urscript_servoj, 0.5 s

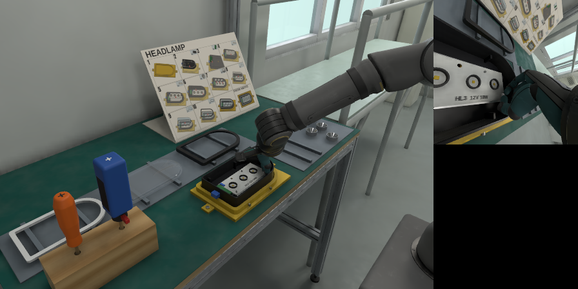R joints 15 27 43 107 -65 65 99, 489 56 21, -12 -13 -98, 73 -68 0, 0, tips 14 33 90, 15 49 91, 6 37 54. Torso joints 419. Base. Camera 114 643 507, 59 -63 -51, -73 -69 1
servoj([0.2676, 0.4636, 0.7536, 1.8616, -1.1273, 1.1394, 1.7285])
rq_move(255)
set_thumb([0.014, 0.033, 0.090])
set_index([0.015, 0.049, 0.091])
set_middle([0.006, 0.037, 0.054])
set_torso([0.419])
set_base([0.000, 0.000, 0.0000])

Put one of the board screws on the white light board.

servoj([0.2717, 0.4559, 0.7567, 1.8602, -1.1190, 1.1420, 1.7192])
rq_move(241)
set_thumb([0.014, 0.028, 0.090])
set_index([0.014, 0.053, 0.091])
set_middle([0.006, 0.038, 0.054])
